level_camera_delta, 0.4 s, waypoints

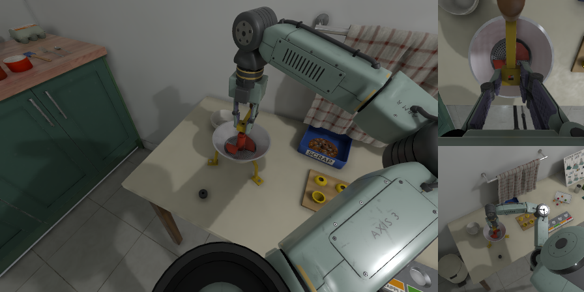R 72 361 425, 0 100 0, 90 0 -43, 28. Base. Camera 555, 0 73 68, 100 0 0

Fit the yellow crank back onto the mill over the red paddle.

R500509500500500500490
